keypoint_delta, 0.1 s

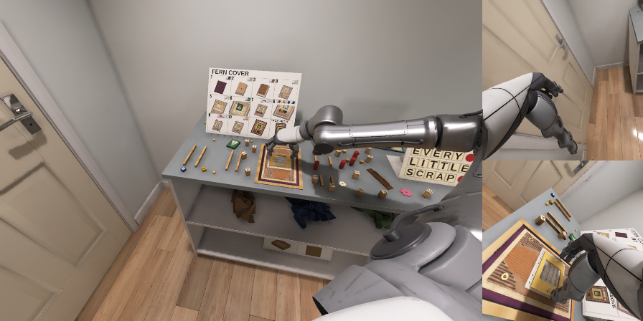R 162 489 591, 4 96 29, -95 -6 32, 70, tips 12 8 134, 26 94 136, 7 94 135, -11 43 71. L -616 234 0, 0 100 0, 48 0 -88, 104, tips 9 10 133, 25 -112 135, 7 -113 135, -11 -113 131. Base. Head -29 41. Camera 535, 0 66 75, 100 0 0

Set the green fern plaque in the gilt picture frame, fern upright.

R501481500503500498495500501t500500500i500500500m500500500r500500500 L500500500500500500500500500 B500500500
